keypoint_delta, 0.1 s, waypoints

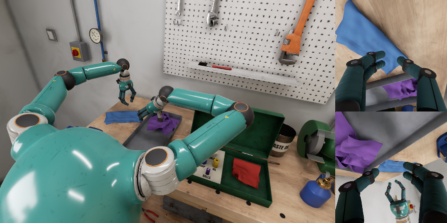R -80 537 765, -41 80 43, -83 -13 -54, 50, tips 0 -34 145, 12 33 147, -12 33 147. L -215 567 957, 6 100 2, 67 -6 74, 24, tips 0 21 145, 12 -20 147, -12 -20 147. Base. Camera 665, 3 55 83, 100 -5 0

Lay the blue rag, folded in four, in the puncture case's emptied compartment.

R503502493499496508493496500t500500500i500500500m500500500 L514507505495499506506499498t500500500i500500500m500500500 B500501500
